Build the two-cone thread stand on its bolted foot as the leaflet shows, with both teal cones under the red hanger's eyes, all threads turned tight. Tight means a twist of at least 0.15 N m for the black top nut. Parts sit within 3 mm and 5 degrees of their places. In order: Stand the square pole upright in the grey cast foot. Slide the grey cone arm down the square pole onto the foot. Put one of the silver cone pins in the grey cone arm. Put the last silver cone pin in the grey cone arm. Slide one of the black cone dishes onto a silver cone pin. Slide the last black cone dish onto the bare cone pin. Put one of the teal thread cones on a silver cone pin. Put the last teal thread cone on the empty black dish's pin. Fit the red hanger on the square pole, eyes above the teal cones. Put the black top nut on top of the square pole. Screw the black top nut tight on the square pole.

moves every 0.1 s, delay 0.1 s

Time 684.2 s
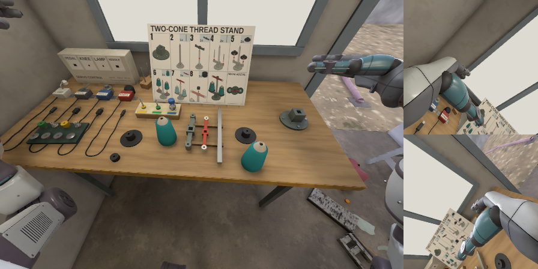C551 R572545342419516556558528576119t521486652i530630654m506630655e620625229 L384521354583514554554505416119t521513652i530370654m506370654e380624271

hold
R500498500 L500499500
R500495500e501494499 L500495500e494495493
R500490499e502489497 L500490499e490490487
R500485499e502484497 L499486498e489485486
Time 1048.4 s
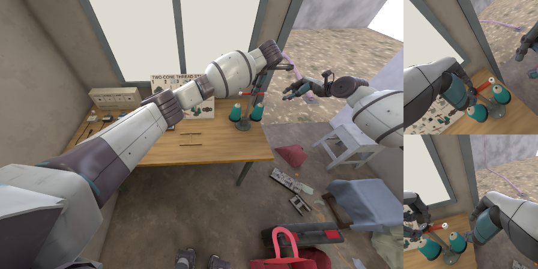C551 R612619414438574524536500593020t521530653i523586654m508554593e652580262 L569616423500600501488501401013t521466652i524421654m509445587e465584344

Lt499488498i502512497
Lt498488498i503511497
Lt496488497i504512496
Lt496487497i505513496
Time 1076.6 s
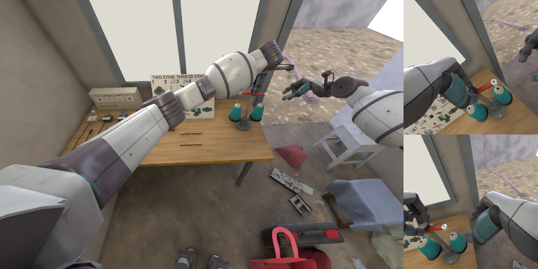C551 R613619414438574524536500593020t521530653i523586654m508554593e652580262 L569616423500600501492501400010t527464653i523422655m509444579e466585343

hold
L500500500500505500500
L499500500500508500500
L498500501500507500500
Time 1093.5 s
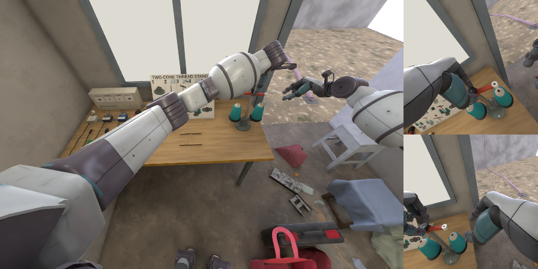C551 R612619414438574524536500593020t521530653i523586654m508554593e652580262 L569616423501600501503501400010t526464653i524423654m509445578e469586342

L501500500500505500500
L500500501500504500500
L500500500500499500500
hold
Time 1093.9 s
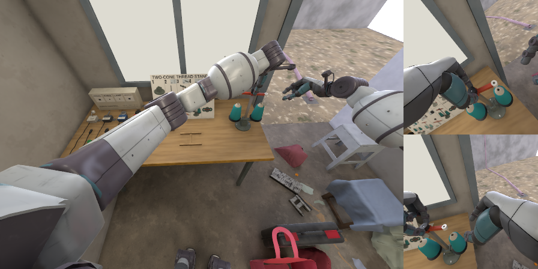C551 R612619414438574524536500593020t521530653i523586654m508554593e652580262 L569616423501600501498501400010t526463653i523422654m509445578e468586342

hold
Lt495472490i505528489
hold
L500500500500502500500
L500500500500505500500
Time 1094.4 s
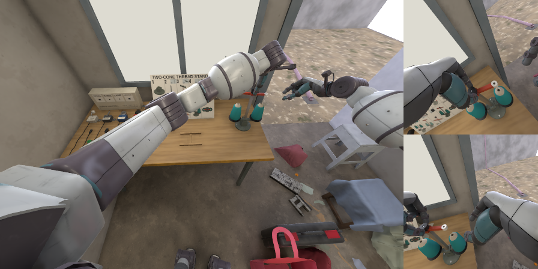C551 R612619414438574524536500593020t521530653i523586654m508554593e652580262 L569616423501600501501501400010t526463653i523422654m509445578e469586342

L500500501500508500500
hold
L500500500
hold
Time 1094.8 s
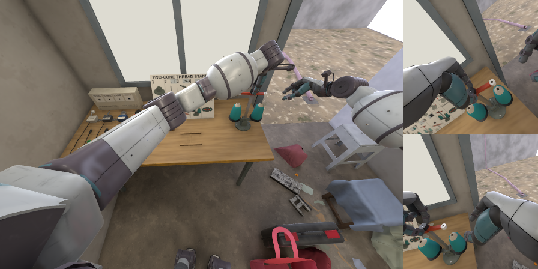C551 R612619414438574524536500593020t521530653i523586654m508554593e652580262 L569616423501600501494501400009t523463653i523422654m509445578e467586342

hold
hold
L499500500500505500500
L499500500500508500500
L499500500500506500500
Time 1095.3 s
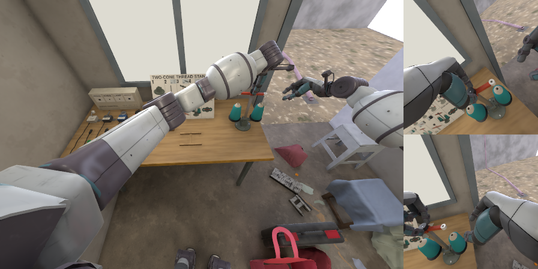C551 R612619414438574524536500593020t521530653i523586654m508554593e652580262 L569616423501600501490501401009t523463653i523422654m509445578e466587342

hold
Lt496472490
hold
hold
L498500501500505500500
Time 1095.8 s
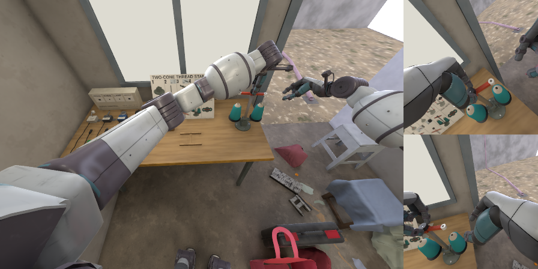C551 R612619414438574524536500593020t521530653i523586654m508554593e652580262 L569616423501600501487502401009t523463653i523422654m509445578e465587342

L498500501500508500500
L498500500500506500500
hold
Li505528489
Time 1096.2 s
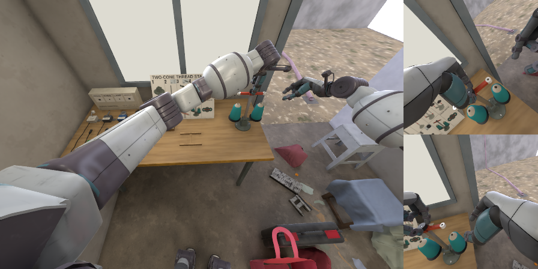C551 R612619414438574524536500593020t521530653i523586654m508554593e652580262 L569616423501600502480502402007t521461652i524423654m509445578e464587343

hold
L499500500500500500500
L499500500
hold
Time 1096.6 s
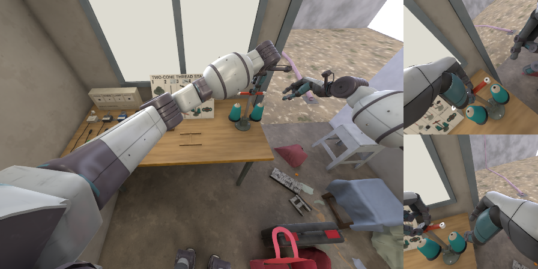C551 R612619414438574524536500593020t521530653i523586654m508554593e651580262 L570616422501600502480502402004t518460652i524427653m509445578e464587342

Lt503474491i504523491
Lt503478492i503520492
Lt501491497i501509497
Lt500501500i500501500
Li500499500
Lt499500500
Lt499500500
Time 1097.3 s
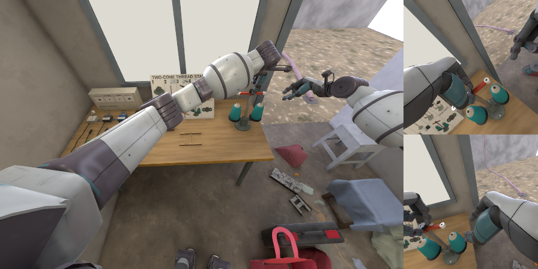C551 R612619414438574524536500593020t521530653i523586654m508554593e651580262 L570616422501600502480502402007t518462652i524425654m509445578e464587343

Lt499502500i499499500
Lt500506500i499494500m500501503
Lt502507500i498491500m500500507
Lt503507500i498491500m500501510
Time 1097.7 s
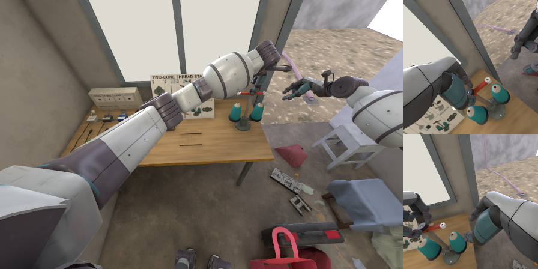C551 R612619414438574524536500593020t521530653i523586654m508554593e652580262 L569616423501600502480502402013t517466652i524420654m509445580e464587343

Lt503502501i499495501m500502506
L500500500499496500500i500499501m500502505
L499500501499490500500m500500503
L499500502500484500500m500498504
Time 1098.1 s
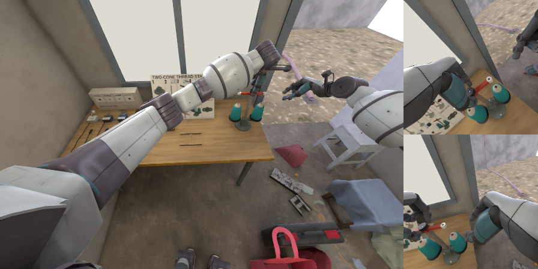C551 R612619414438574524536500593020t521530653i523586654m508554593e652580262 L569616423501600501484501401019t521470653i522414655m509448589e464587343

L498500502500480500500i500501500m500499502
L498499501500479500500m500499502
L499499501500480500500
L499499501500483501500
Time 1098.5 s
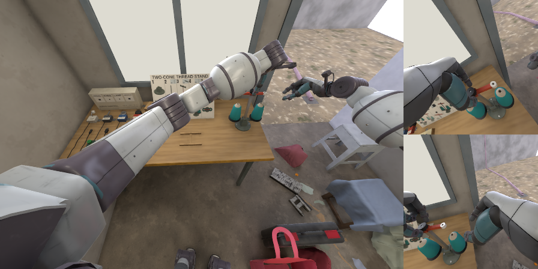C551 R612619414438574524536500593020t521530653i523586654m508554593e652580262 L568616423502600501512500401019t521470653i523414655m509446592e470587341

L499500501500485501500
L500500500500490501500
L500500500
hold
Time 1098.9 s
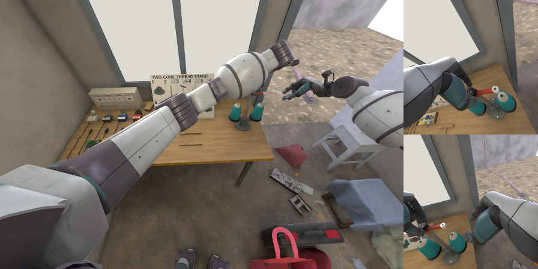C551 R612619414438574524536500593020t521530653i523586654m508554593e652580262 L568616424501600500530500404019t521470653i523414655m509446593e477585340

hold
L500500500500503500500t501499500i500502500
L500500499500505500500t501496500i501506500e491500503
L499500499500504500500t500495500e492500503
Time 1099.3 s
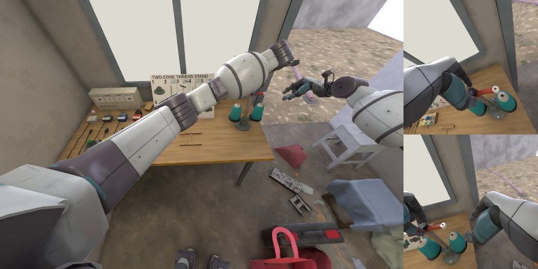C551 R612619414438574524536500593020t521530653i523586654m508554593e652580262 L568616424501600500527500404018t521469653i523416655m509446593e477585340

Li501506500e496500501
Lt500496500i500506500
Lt500498499i500503499
Lt501493498i501507497m500500498
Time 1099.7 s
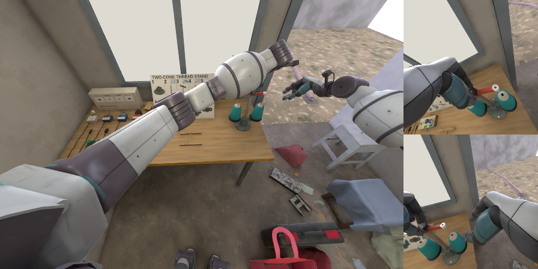C551 R612619414438574524536500593020t521530653i523586654m508554593e652580262 L567616423501600500525500403012t521466654i523421656m509446593e475585341

Lt501488497i502511496m500501496
Lt501487497i502512497
L501500500m500500496
L502500499m500500496
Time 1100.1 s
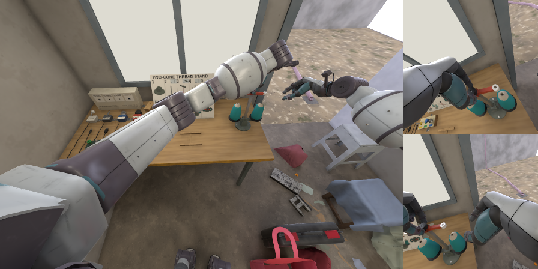C551 R612619414438574524536500593020t521530653i523586654m508554593e652580262 L567616423501600500525500403010t522465653i524422655m509446589e475585341

L503500498m500500496
L503500498m500500496
L502500499500498500500
L500500500500495500500m500500496
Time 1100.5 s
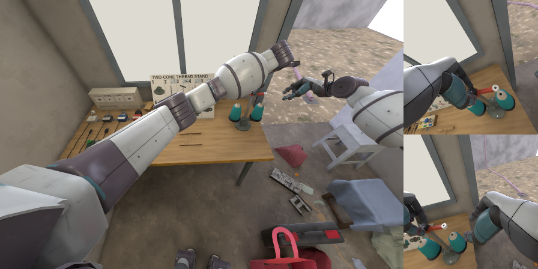C551 R612619414438574524536500593020t521530653i523586654m508554593e652580262 L569616423501600500525500403011t521465653i524422655m509446584e476585341

L500500500500493500500e506495500
L500500500500492500500m500499497
L500500500500494500500e504490502
L500500500500495500500
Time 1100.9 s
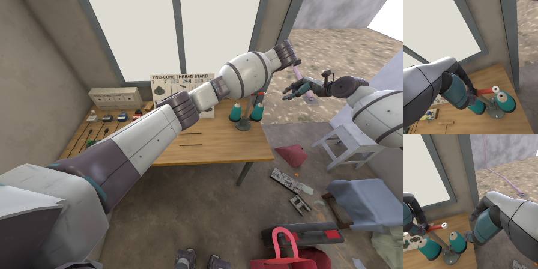C551 R612619414438574524536500593020t521530653i523586654m508554593e652580262 L569616423501600500534500406011t520465653i524422655m509445580e478584341

hold
hold
hold
hold
L501499499500499500500t504488497m500499499e500494503
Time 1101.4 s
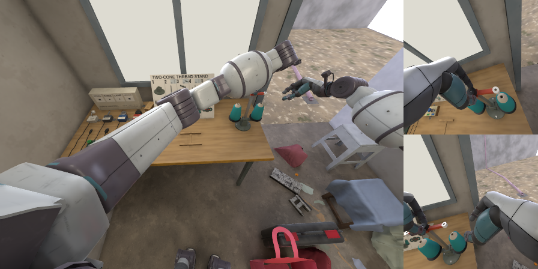C551 R612619414438574524536500593020t521530653i523586654m508554593e652580262 L569616423501600501537500407011t520465653i524422655m509445579e479582341

L501499499500497500500e500491504
L501500499500497500500e501491503
Le501492503
L501499500500499500500
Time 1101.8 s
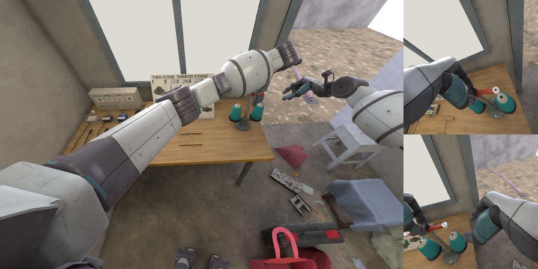C551 R612619414438574524536500593020t521530653i523586654m508554593e652580262 L569616422501600501540500408011t520465653i524422655m509444579e479579342

hold
hold
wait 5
Lt502494499i500506499
Lt500499500i500501500
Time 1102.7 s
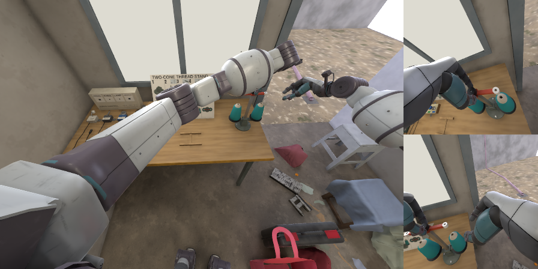C551 R612619414438574524536500593020t521530653i523586654m508554593e652580262 L569616423501600501540500409012t520465653i524422655m509444579e479578342

L500499499t500501500i500499500
hold
L500500500t501501500i500499500
hold
Lt501505500i500495500m500500501
Lt501507500i499491499m500501506
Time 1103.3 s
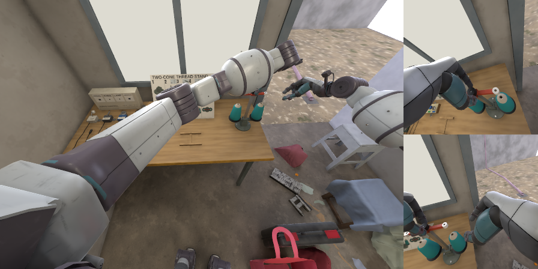C551 R612619414438574524536500593020t521530653i523586654m508554593e652580262 L569616423501600501541500409015t520467653i524420655m509444579e479578342

Li499493499m500500507
Lt501502500m500500507
Li499499500m499500507
Lt500499500m499501506
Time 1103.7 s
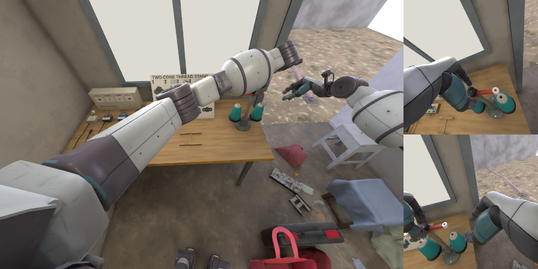C551 R612619414438574524536500593020t521530653i523586654m508554593e652580262 L569616422501600501541500409025t521473653i523412654m509444586e479578342

Lm500501505
Lm500500502
Lm500500501
Lm500500501
L500494500e499494503
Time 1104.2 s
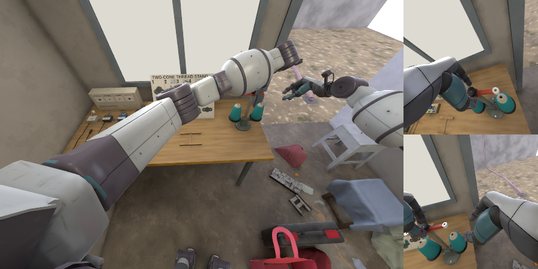C551 R612619414438574524536500593020t521530653i523586654m508554593e652580262 L569616422501600501541500409024t521472653i522411654m508446592e479578342

L500484500e497483507
L496474499500500498500e490480509
L490467496501500496500e480487509
L480472492503500492500e464503508
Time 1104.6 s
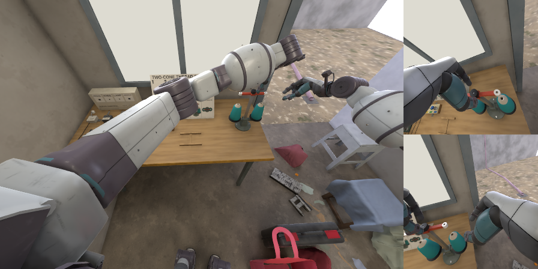C551 R612619414438574524536500593020t521530653i523586654m508554593e652580262 L569610422502600501541500409023t521472653i522411654m509446593e477573344

L471482488505500488500e448518506
L464489486506500485500e438526502
L462491485506500484500e436528498
L463492484506500485500
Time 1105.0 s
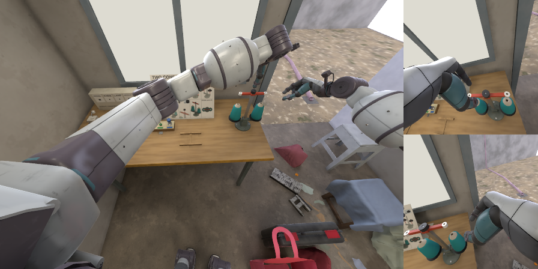C551 R612619414438574524536500593020t521530653i523586654m508554593e652580262 L559601418517598508541501409023t521472653i522411654m509446593e457578347

L465494485505500486500
L470494487504500487500
L475495489504500489500
L482498492503500493500
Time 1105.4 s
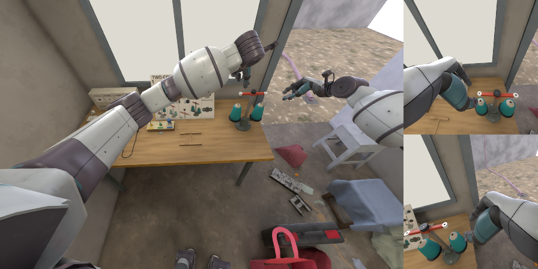C551 R612619414438574524536500593020t521530653i523586654m508554593e652580262 L545597412537591517541500409023t521472653i522411654m509446593e434589343

hold
L499500500500500499500
hold
hold
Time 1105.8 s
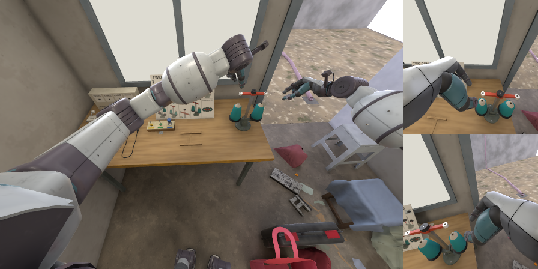C551 R612619414438574524536500593020t521530653i523586654m508554593e652580262 L541596410543588520541500409023t521472653i522411654m509446593e427592340

hold
hold
L499500500
hold
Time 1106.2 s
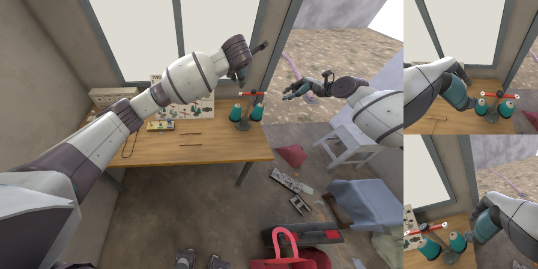C551 R612619414438574524536500593020t521530653i523586654m508554593e652580262 L541596410543588519541500409023t521472653i522411654m509446593e427592340

L500501501
hold
hold
hold
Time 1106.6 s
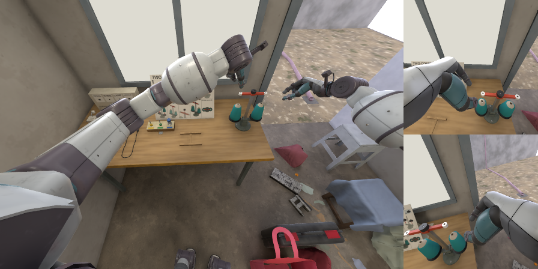C551 R612619414438574524536500593020t521530653i523586654m508554593e652580262 L541596410543588519541500409023t521472653i522411654m509446593e427592340

hold
hold
hold
hold
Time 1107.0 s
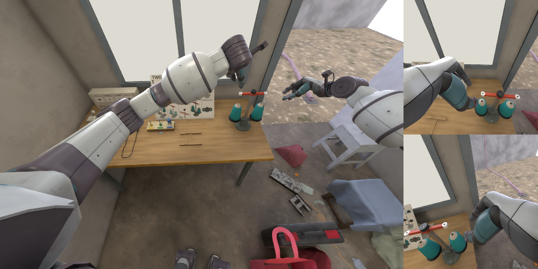C551 R612619414438574524536500593020t521530653i523586654m508554593e652580262 L541596410543588519541500409023t521472653i522411654m509446593e427592340

hold
hold
hold
hold
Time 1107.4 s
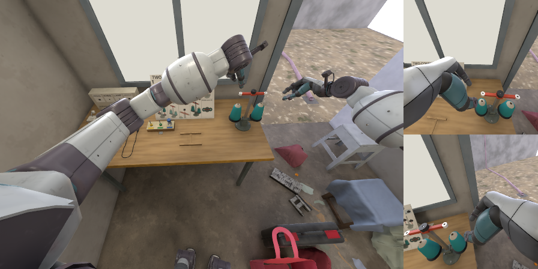C551 R612619414438574524536500593020t521530653i523586654m508554593e652580262 L541596410543588519541500409023t521472653i522411654m509446593e427592340

done
